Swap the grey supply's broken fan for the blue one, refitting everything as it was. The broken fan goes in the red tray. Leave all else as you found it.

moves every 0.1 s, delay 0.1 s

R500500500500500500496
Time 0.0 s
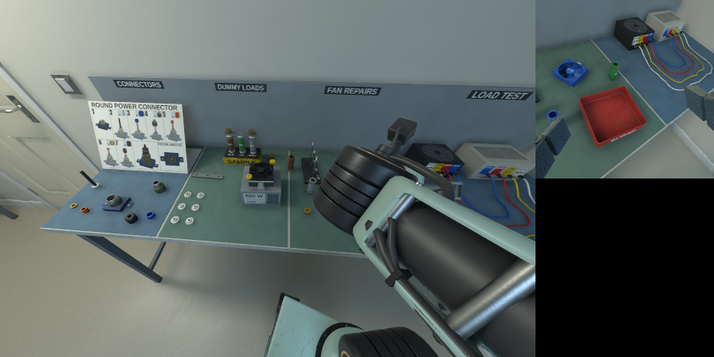C546 R566573313566556551575457450138e542515195

R498500502501501502500
R494501505503504506490
R489502509505507511500
R485502513506511515490
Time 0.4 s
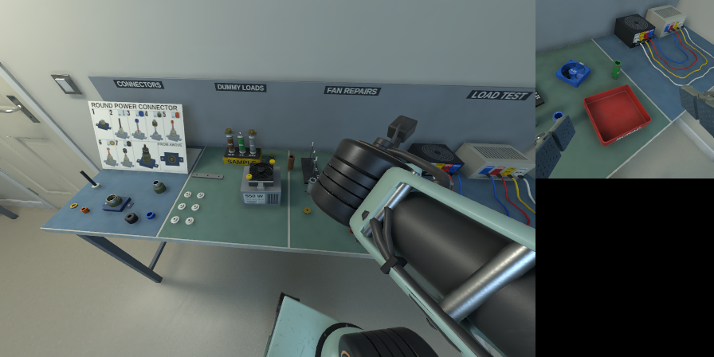C546 R563573316563560549575469441125e541513198

R483502515507512516500
R483502515507512516492
R483502513506512516500
R484503513505512514500
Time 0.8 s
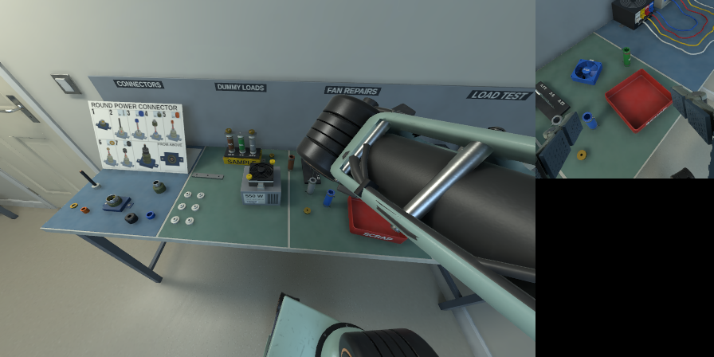C546 R557574322557569545568490428113e538509207

R488502509504508510500
R494501504e506497507
Re512498504
R500500501500500500493e513499505
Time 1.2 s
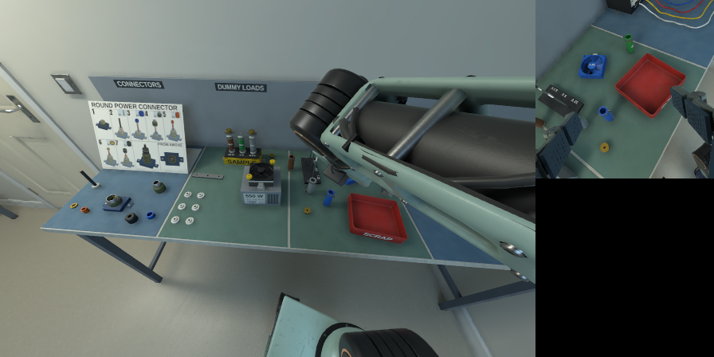C546 R554575324554572543563499423113e540507212

R495501504502504504500e506498510
R488502509504509509489
R484503512504512512500
R482504513504513513493
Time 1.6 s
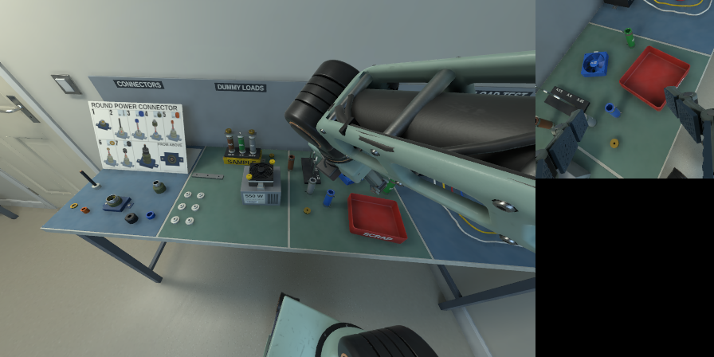C546 R550575328551576540553509416100e541505218

R482503512504513513500e499494522
R482503512503513512492e502495523
R482504512503513512500e500496523
R481505512503514512492
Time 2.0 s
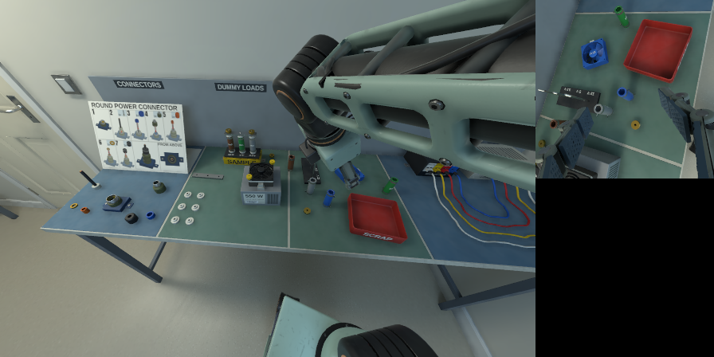C546 R542577333544583535533522408087e541503227

R481505512503514512500
R481505512502514511493
R481504512502514511500
R480505512502514510500
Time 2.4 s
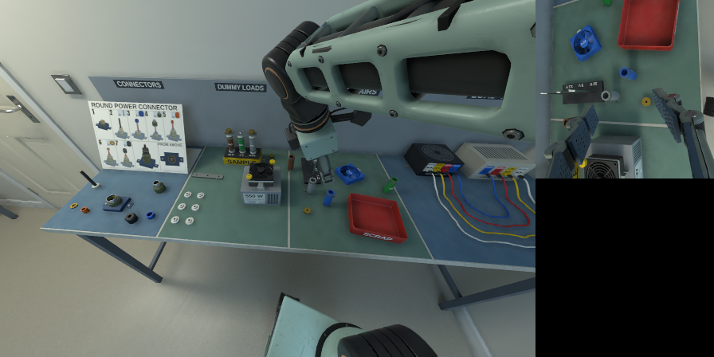C546 R534579338537588529508529405074e539502237

R487503508501510507500
R495501503
hold
R498500501501501501493e504500502
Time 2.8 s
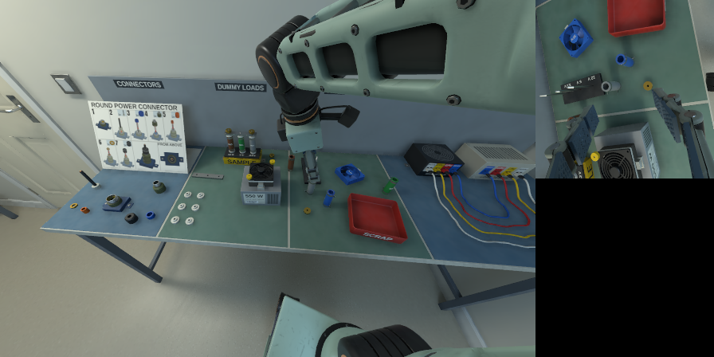C546 R530580341534590527497530405074e538501241

R491503505501506504500
R483505510501512508488
R479506512501515509500
R478507512500516509493
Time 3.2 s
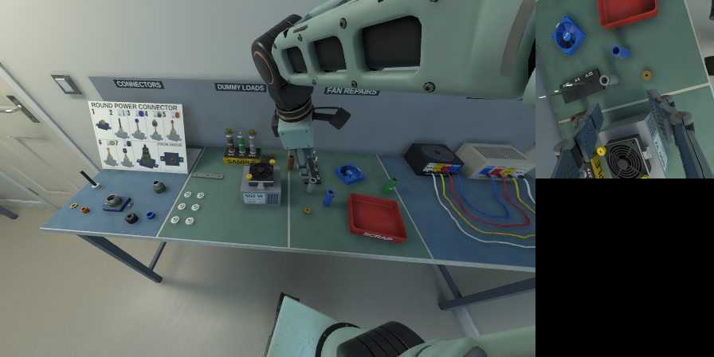C546 R524581344529593524480530407061e537502248

R478507511500516509500
R477507511500516509492
R476507511500517509500
R474508512499518510493
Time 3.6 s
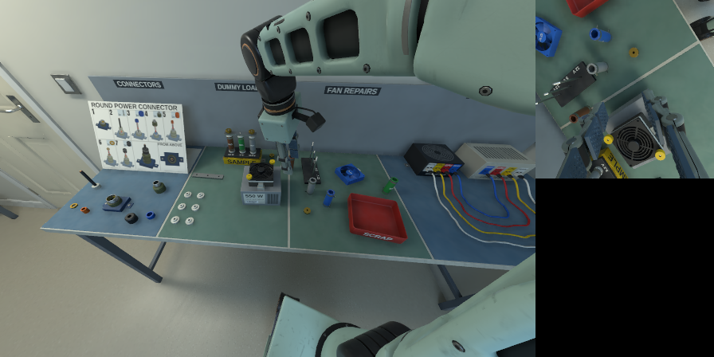C546 R514584349522596517453526416047e534503258

R472509513499520510500
R469511514498522510500
R462514516497526511500
R458516516496529511500
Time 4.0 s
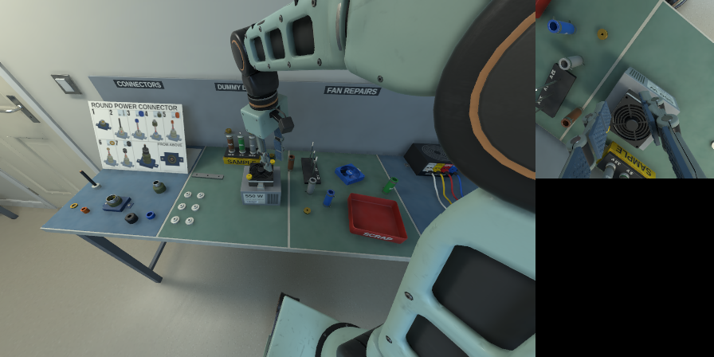C546 R501589356512599509424515436041e529506271

R458516515496528510500
R464514512496524508500
R474510508497517506500
R484506505498511504500
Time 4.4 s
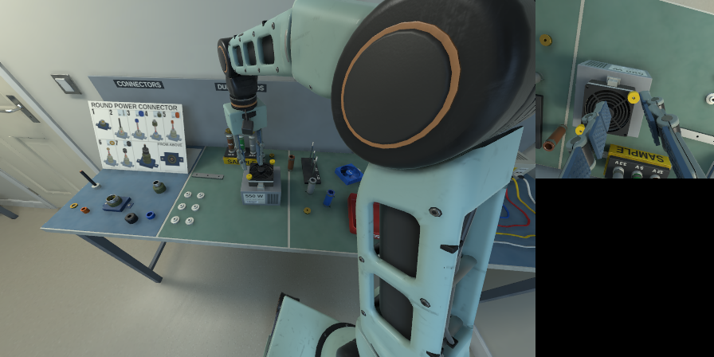C546 R485595361502600500406502466041e523513283

R493502502
R498501501
hold
R501500500500500500500
R501501500500500500496
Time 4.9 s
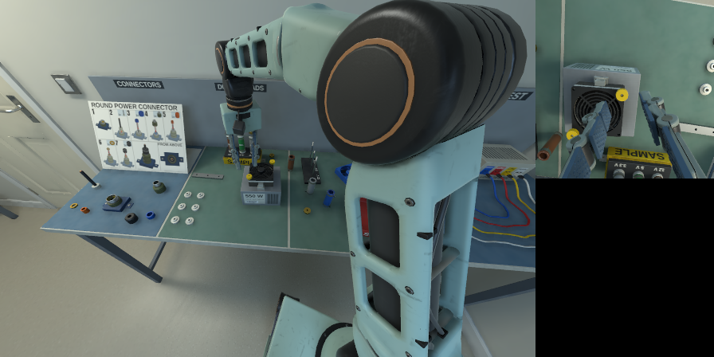C546 R483596362500600500405500470041e523513285

R501505501
R501511502500500500492
R502519503
R503525504
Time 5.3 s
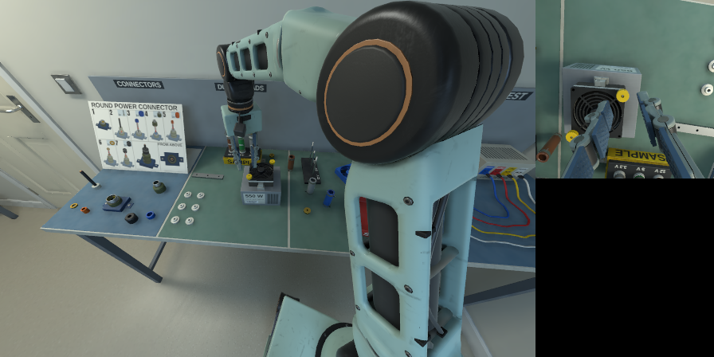C546 R484599362500600500404500470033e522514286

R502525504
R501521502501500500497
R501516500
R500512500
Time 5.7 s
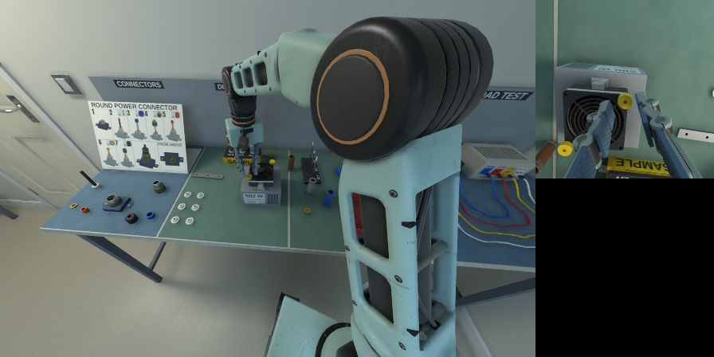C546 R485609363500600500404500470030e522515288

R500506500
R500502500
hold
R500500500500500500479
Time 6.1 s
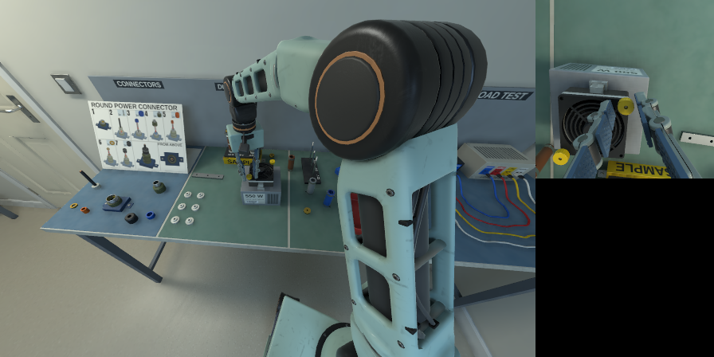C546 R485612363500600500404500470030e522516288

hold
hold
hold
hold
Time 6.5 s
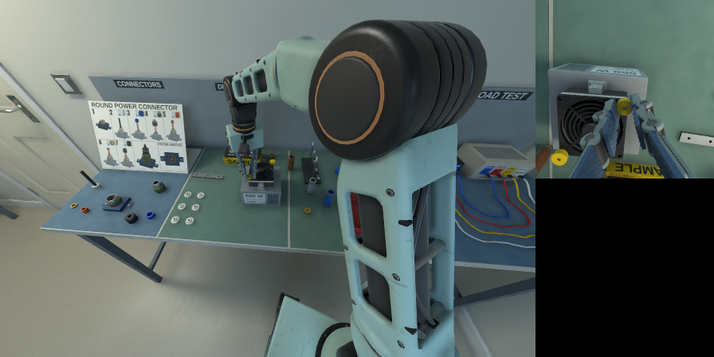C546 R484612363500600500405500470018e522516288

hold
hold
hold
R501499501500479500500
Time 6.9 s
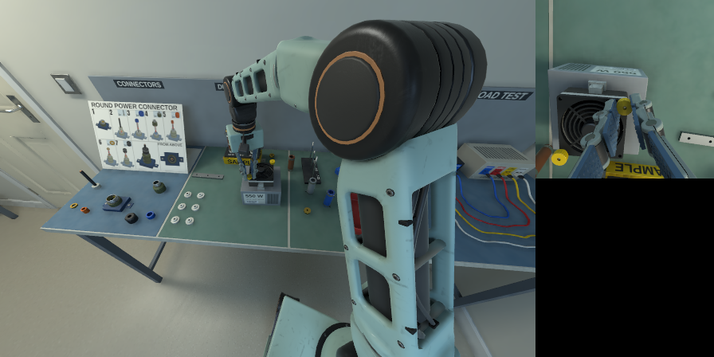C546 R484612363500600500405500470018e522516288

R501499501500458500500
R501499501500450500500
R502499501500449500500
R502499501500449500500
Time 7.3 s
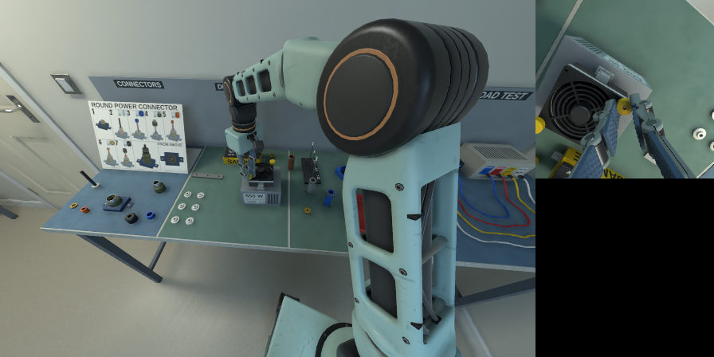C546 R484612363500600500444500417018e525516290

R502499501501449500500
R502499501501448500500e506500502
R502499501500449500500
R502499501500449500500
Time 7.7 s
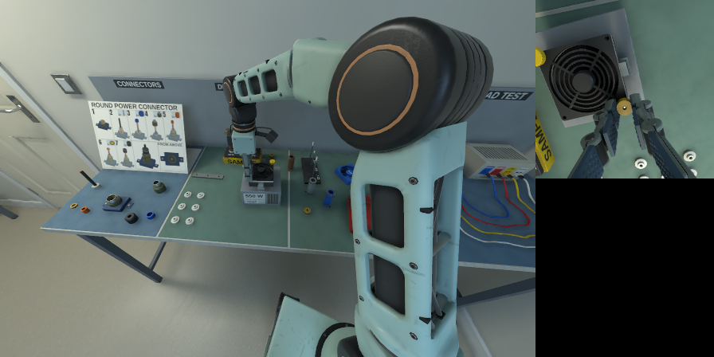C546 R484612363500600500517500401018e528517292

R502499501501449500500
R502499501501448500500
R502499502501449500500
R502499502501449500500
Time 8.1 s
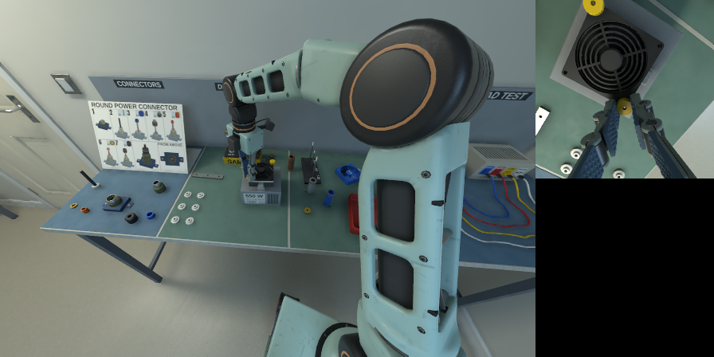C546 R484612363500600500580500440017e532518294

R502499502501449500500
R502499502501449501500
R502499502501452501500
R502499502501470500500
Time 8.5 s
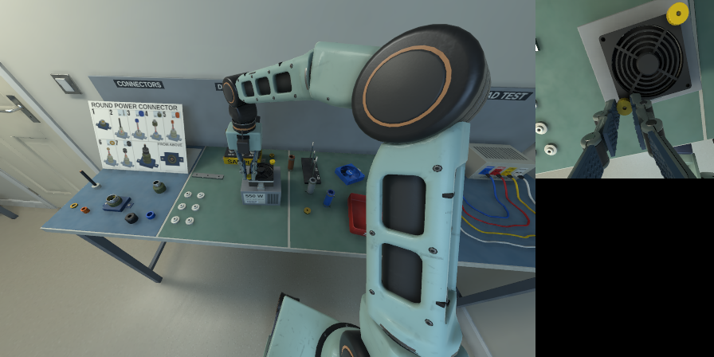C546 R484612363500600499599500515017e536519297

R502499502501489500500
hold
hold
R500500500500500500500
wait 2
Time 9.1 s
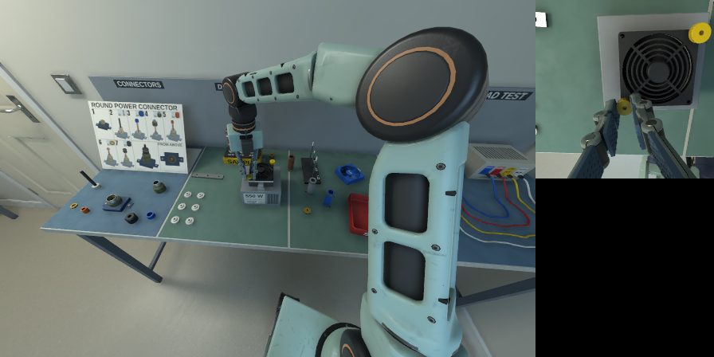C546 R484612363500600500598500519017e537519297

hold
R501500501500503500510
R502499502501510500500
R501499502500527500500
R499500500500544500500
